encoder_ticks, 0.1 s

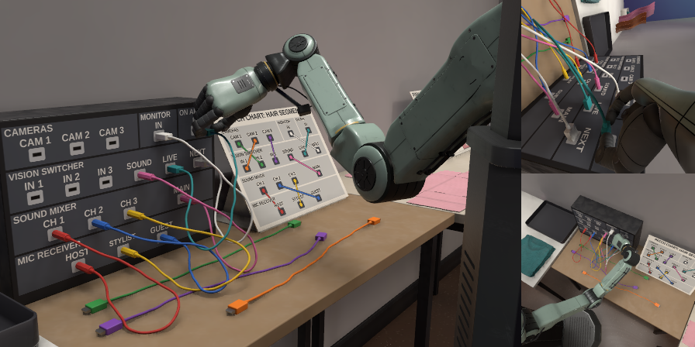R joints -36 40 90 54 -94 -106, 523 541 1035, 37 66 -65, -85 53 5, 6, tips 23 39 128, 27 72 131, 8 54 75, -13 51 68. Torso joints 580. Base. Camera -597 243 1205, 96 15 -22, 16 -99 0
1643,2499,3072,2665,978,840,6,23,39,128,27,72,131,8,54,75,-13,51,68,580,0,0,2048

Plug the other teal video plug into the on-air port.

1646,2510,3053,2677,962,821,0,24,52,123,27,57,122,8,54,76,-13,52,67,580,0,0,2048
